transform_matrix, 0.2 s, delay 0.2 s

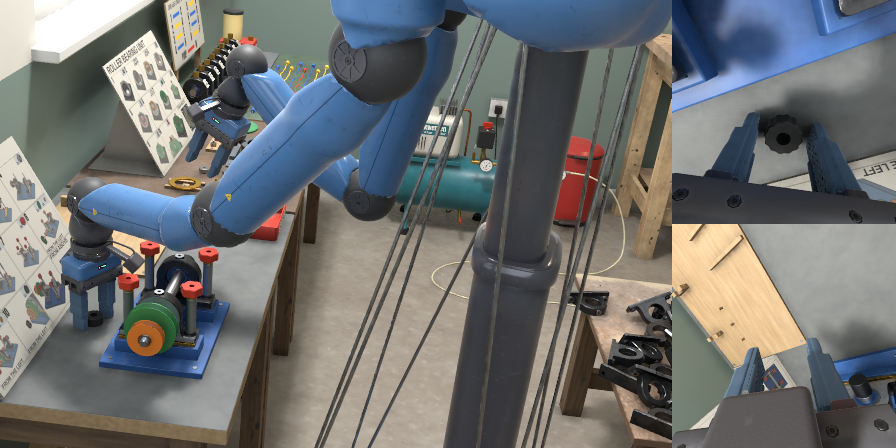R 492 -287 213, 37 -6 -93, -91 18 -37, 44. L 574 -2 6, 0 0 -100, 34 94 0, 48. Base. Camera -112 1217 832, 20 -89 -41, -96 -25 9
right matrix: -0.194 -0.909 0.369 0.492 -0.981 0.184 -0.063 -0.287 -0.011 -0.374 -0.927 0.213; gripper: 0.044
left matrix: -0.940 0.341 0.001 0.574 0.341 0.940 -0.002 -0.002 -0.001 -0.001 -1.000 0.006; gripper: 0.048
base: 0.000 0.000 0.000

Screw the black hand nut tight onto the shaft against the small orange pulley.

left matrix: -0.942 0.336 0.000 0.574 0.336 0.942 -0.002 -0.002 -0.001 -0.001 -1.000 0.006; gripper: 0.008
